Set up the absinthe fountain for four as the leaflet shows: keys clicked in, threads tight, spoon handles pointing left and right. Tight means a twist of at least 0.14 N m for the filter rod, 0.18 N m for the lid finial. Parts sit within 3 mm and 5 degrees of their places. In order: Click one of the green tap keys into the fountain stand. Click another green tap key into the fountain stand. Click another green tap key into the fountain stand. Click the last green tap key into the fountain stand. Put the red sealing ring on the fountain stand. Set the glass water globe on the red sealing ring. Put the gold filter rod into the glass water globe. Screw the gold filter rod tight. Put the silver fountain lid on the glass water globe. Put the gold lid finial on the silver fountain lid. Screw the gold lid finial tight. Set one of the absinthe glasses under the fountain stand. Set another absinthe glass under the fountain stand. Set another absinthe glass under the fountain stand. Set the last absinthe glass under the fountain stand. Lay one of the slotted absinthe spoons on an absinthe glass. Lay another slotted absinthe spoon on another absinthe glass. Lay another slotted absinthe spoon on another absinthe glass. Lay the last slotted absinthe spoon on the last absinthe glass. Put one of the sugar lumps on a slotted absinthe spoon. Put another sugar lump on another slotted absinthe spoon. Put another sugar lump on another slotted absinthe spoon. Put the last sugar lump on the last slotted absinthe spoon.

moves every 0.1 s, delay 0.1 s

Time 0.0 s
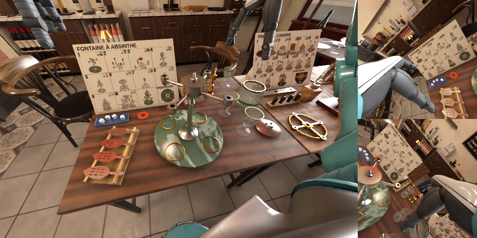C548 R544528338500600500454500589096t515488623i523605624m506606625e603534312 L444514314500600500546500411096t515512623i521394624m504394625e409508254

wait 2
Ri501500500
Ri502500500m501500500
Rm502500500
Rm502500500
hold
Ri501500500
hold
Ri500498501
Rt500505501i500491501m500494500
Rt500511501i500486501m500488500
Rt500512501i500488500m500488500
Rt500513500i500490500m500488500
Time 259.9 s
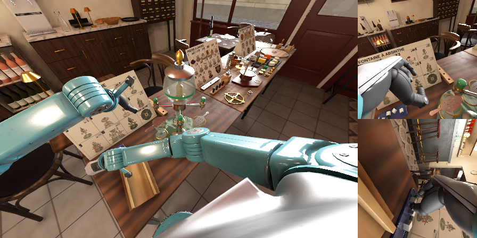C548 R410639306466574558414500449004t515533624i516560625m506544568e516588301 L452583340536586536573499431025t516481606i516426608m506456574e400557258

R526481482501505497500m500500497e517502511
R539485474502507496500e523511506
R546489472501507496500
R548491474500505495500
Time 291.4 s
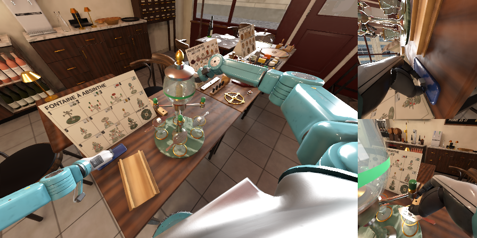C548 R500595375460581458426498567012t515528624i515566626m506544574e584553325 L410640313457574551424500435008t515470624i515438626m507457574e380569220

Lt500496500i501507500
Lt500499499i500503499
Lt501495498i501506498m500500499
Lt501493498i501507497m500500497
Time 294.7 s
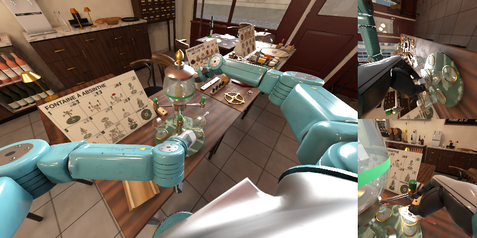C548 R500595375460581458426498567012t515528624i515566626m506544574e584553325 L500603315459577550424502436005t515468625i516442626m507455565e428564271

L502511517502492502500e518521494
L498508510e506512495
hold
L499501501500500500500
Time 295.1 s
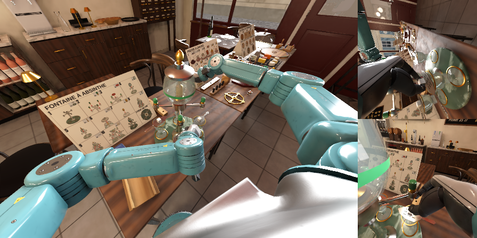C548 R501595375460581458426498567012t515528624i515566626m506544574e584553325 L502606321451574545433501426005t515468625i516442626m507455565e438573269

hold
L499501500
L499504503
L498507505501500499500e499509495
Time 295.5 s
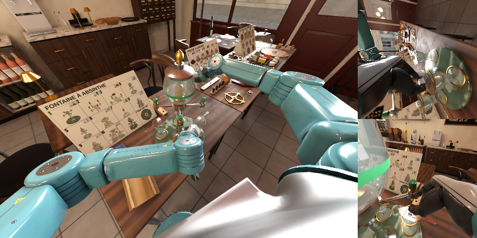C548 R500595375460581458426498567012t515528624i515566626m506544574e584553325 L502607322451574546433501426005t515468625i516442626m507455565e438573269

L499507504t502493498e500513493
L499506502e501511494
L500503500e501506497
hold
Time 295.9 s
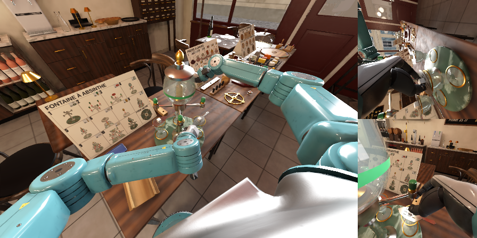C548 R500595375460581458426498567012t515528624i515566626m506544574e584553325 L502609323451574546433502426005t516468625i516442626m507455565e438577267

hold
hold
L500501500500501501500t500496499i500503499
L500501500499501501500t499500500i500501500
Lt500501500i500499500
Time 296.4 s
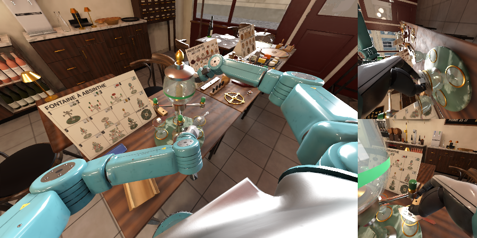C548 R500595375460581458426498567012t515528624i515566626m506544574e584553325 L502610323451574547432502426005t516468625i516441626m507455565e438578267

Lt501502500i500499500
Lt501502500i500498500
L500499500t501503500i500497500
L502492499t500505500i500493500m500501503
L503484495501500499500t499502500i499495500m500501505
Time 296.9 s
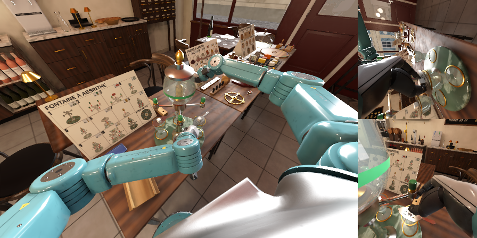C548 R500595375460581458426498567012t515528624i515566626m506544574e584553325 L502609323451574546432501426010t516472625i516438626m507455565e438577267

L498477485500503497500t499500500m500500504
L488475476498507495500m499499504
L471483471496511494500i500500499m499499503
L457493472496513493500e435500477
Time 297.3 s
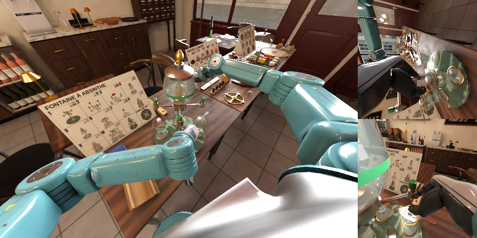C548 R500595375460581458426498567012t515528624i515566626m506544574e584553325 L499600316459577548427504431013t515473625i515434626m506456570e433576267

L448497477496511494500m500500502
L445495485496507496500
L449486499497501500500
L455476510499494504500m500500501
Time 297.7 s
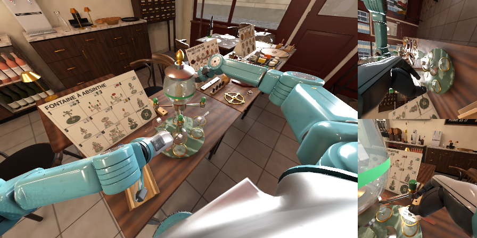C548 R501595375460581458426498567012t515528624i515566626m506544574e584553325 L478598307471582549419506442013t515473625i515434625m506456573e406575255

L463466514501489507500
L471461513504486508500m500501501
L482465506505488507500
L492474499505491505500e505482511
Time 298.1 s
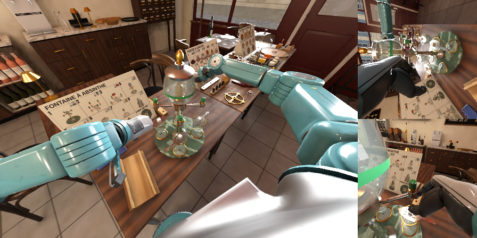C548 R500595375460581458426498567012t515528624i515566626m506544574e584553325 L464585312458578546427502431013t515473625i515434625m506456573e399565254

L497485497e503488507
hold
hold
hold
